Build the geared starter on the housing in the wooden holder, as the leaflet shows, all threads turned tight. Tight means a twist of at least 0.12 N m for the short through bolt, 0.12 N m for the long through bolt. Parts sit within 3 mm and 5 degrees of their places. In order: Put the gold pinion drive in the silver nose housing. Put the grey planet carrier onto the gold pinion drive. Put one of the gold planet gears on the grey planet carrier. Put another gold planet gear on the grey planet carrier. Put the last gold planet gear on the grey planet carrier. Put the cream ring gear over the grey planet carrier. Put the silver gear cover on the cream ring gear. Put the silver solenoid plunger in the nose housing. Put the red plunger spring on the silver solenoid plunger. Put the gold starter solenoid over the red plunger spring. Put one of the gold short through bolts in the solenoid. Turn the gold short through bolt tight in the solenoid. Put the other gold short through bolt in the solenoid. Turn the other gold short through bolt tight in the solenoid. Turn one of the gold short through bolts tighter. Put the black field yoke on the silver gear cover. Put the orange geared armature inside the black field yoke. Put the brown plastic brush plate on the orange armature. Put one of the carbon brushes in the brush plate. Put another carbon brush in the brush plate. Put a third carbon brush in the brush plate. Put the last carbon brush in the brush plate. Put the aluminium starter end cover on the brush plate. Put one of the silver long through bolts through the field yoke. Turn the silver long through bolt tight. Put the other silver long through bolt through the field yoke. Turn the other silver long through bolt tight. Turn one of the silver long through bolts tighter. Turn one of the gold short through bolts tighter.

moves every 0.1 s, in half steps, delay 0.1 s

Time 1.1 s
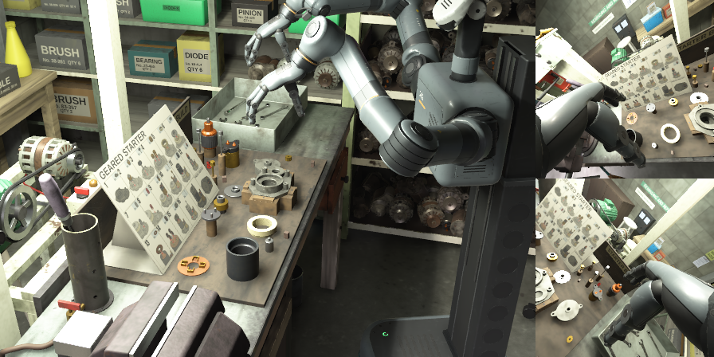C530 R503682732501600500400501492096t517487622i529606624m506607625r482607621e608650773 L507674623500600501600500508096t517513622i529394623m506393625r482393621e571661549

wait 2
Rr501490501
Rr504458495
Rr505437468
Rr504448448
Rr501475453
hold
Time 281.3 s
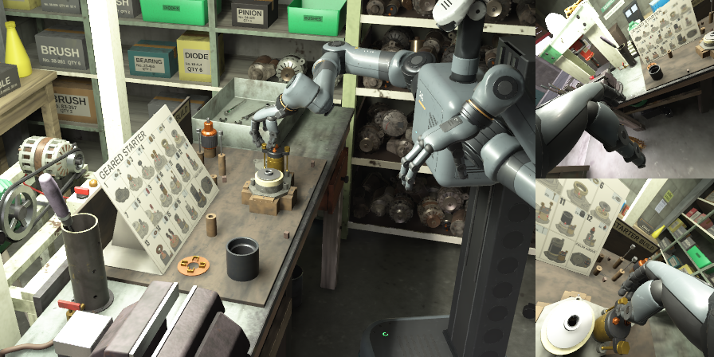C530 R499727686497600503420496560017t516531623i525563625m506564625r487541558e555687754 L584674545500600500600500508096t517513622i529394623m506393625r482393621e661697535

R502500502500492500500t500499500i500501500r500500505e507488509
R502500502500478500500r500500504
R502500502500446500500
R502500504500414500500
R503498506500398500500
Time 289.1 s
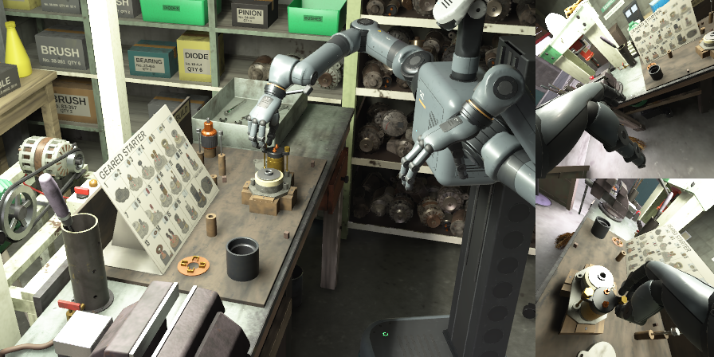C530 R500728688498600498445497417019t517530623i525564624m506564624r487540567e578675772 L584674545500600500600500508096t517513622i529394623m506393625r482393621e661697536

R498498498500406500500
R498498498500400498500
R498500500500398498500e424530441
R498500500502396500500
R496498500502402500500
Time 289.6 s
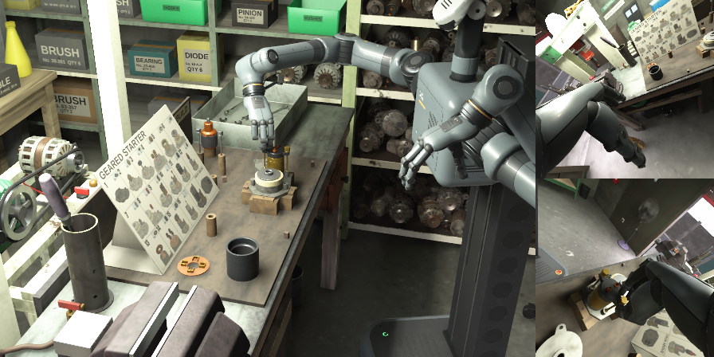C530 R499728688501600496530496405019t517529623i525564624m506564624r487540567e563683762 L584674545500600500600500508096t517513622i529394623m506393625r482393621e661697535

R498500500502424498500
R500502500502450498500
R500500502502474500500
hold
hold
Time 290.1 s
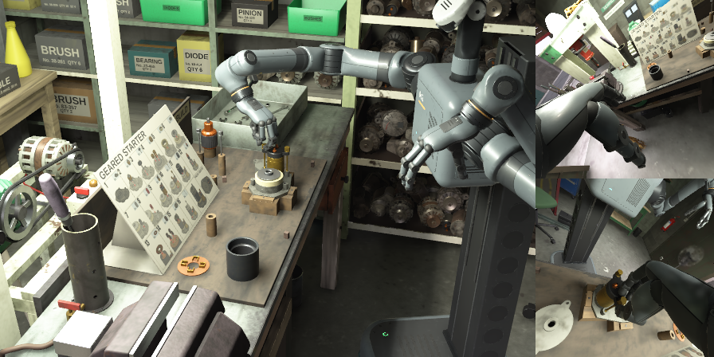C530 R499728688503600497573495432019t517529623i525564624m506564624r487540567e551686749 L584674545500600500600500508096t517513622i529394623m506393625r482393621e661697535

hold
hold
R500502500t500503500i500497500m500498500
Rt500504500i500496500m500496500
Rt500504500i500495500
R500500500502502500500t500504500i500495500m500496500
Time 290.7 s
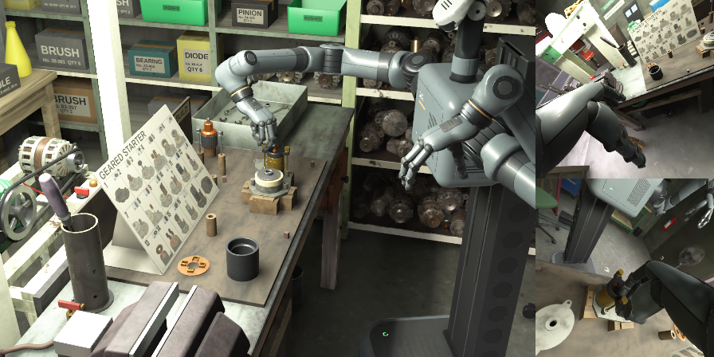C530 R499728688503600497573496432013t517532623i525562625m506562624r487540567e551686748 L584674545500600501600500508096t517513622i529394623m506393625r482393621e661697535

R500500500502512500500t500504500i500495500m500501500
R500500500500528500500t500504500i500501500m500501500
R502500502498560500500t500502499i500498499m500499499e539490551
R502500500498590500500t501506498i500495498m500495499r500500498
R504498500498604502500t501510496i499492497m500494498r500500497
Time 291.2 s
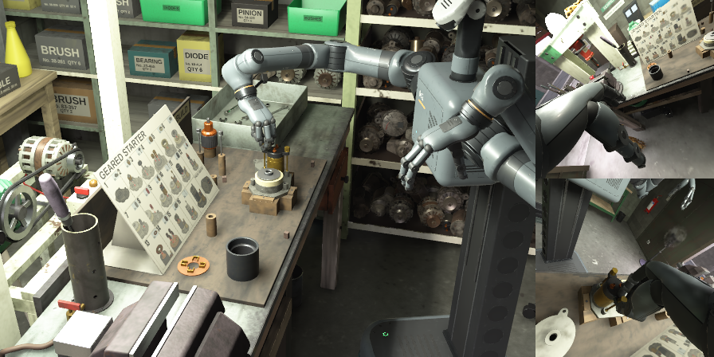C530 R499728688503600497547496412009t517535623i525560625m506561624r487540567e555685754 L584674545500600501600500508096t517513622i529394623m506393625r482393621e661697535

R504498500498606502500t501511496m500494498e577466569
R502498500498602500500r500500497
R502498500500596500500t502510497i499493498r500500497
R502498498500590502500
R502498498498584502500r500500497
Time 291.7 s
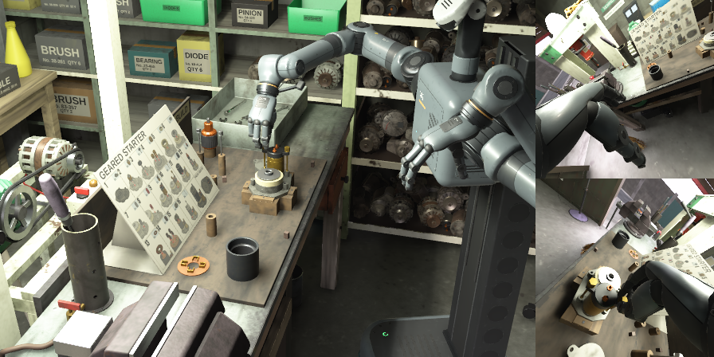C530 R500728687499600498457497410006t516537623i525559624m506559624r487540562e574677770 L584674545500600501600500508096t517513622i529394623m506393625r482393621e661697535

R502498498498584500500
R500498498498588500500e500522502
R500498496498594500500t503510497m500495498r500501498
R500498496500602500500
R498498496500606500500
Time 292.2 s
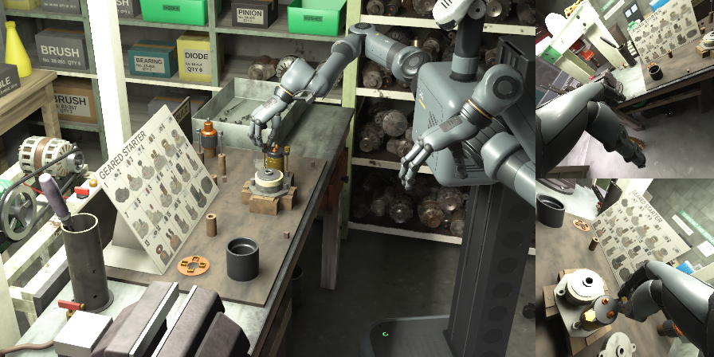C530 R500728687497600498405496469006t516537623i525558625m506559624r487541559e577678772 L584674546500600500600500508096t517513622i529394623m506393625r482393621e661697535

R496498496500608500500m500494498r500501498e418532441
R496498496502606500500
R498498498504584500500e429514432
R498498498502558500500e453498450
R498498500502530500500
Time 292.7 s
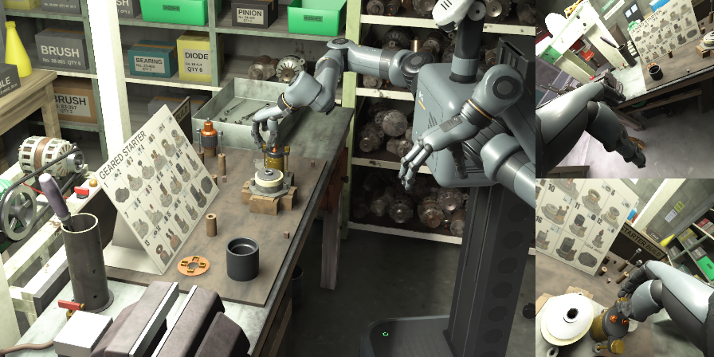C530 R499728686496600502415496553006t516536623i524558624m506558624r487542556e559686758 L584674545500600500600500508096t517513622i529394623m506393625r482393621e661697535

R500498500
hold
Rt502507498i500495499m500497498r500501500
R500498500500502500500t502506499i500496499m500497499
Rt501502499i500498499m500499499
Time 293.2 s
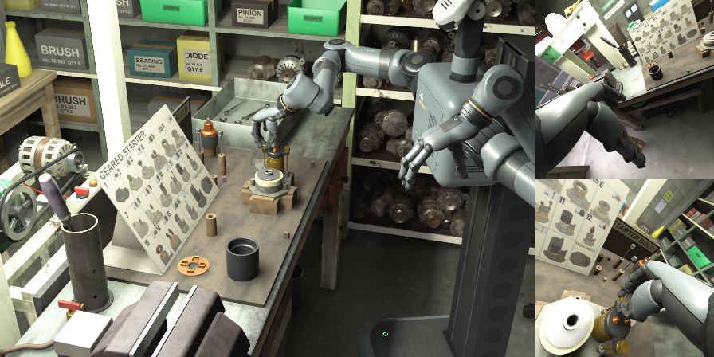C530 R499728686497600503420496560006t516536623i524558625m506558624r486543556e556686755 L584674545500600500600500508096t517513622i529394623m506393625r482393621e661697535

Rt500500499i500500499m500501500r500499500
Rt500499500i500501500m500501500
Rt500499500i500502500m500502500
Rt500498500i500503500m500502500
Rt500496500i500504500m500504500
Ri500504500m500504500
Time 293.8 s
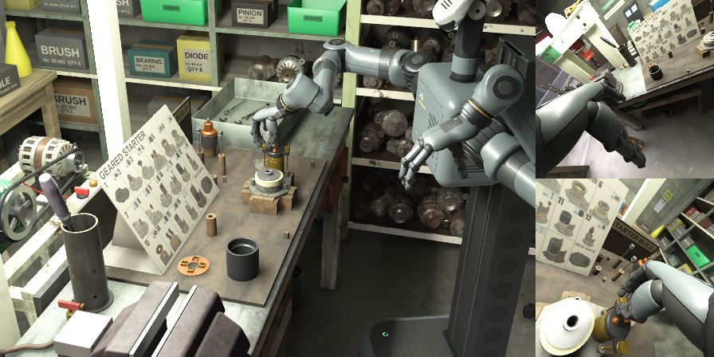C530 R499728686497600503420496560012t516533623i525561624m506561625r487542556e555686754 L584674545500600500600500508096t517513622i529394623m506393625r482393621e661697535

Rt500498500r500500501
Rt501499500m500501500r500499505
Rt501499500r500500506
Rr500499505
R500500500500498500500r500499505
